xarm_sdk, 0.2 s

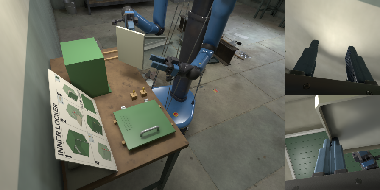R 455 -35 1108, 52 85 -1, -1 0 -100, 2. L 479 162 1033, 75 -58 32, 61 79 2, 50. Base. Camera 962 618 1477, -48 -51 -72, -76 65 4
right.set_servo_cartesian([454.5, -35.2, 1108.3, -90.5, 0.2, -31.5])
right.set_gripper_position(15)
left.set_servo_cartesian([479.3, 161.8, 1033.0, 4.3, 71.1, -33.5])
left.set_gripper_position(449)
base.move(0.0, 0.0, 0.0)

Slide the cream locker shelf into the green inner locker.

right.set_servo_cartesian([454.1, -35.2, 1109.4, -90.2, 0.1, -31.6])
right.set_gripper_position(2)
left.set_servo_cartesian([453.2, 119.5, 1012.1, 3.8, 75.3, -43.9])
base.move(0.0, 0.1, 0.0)
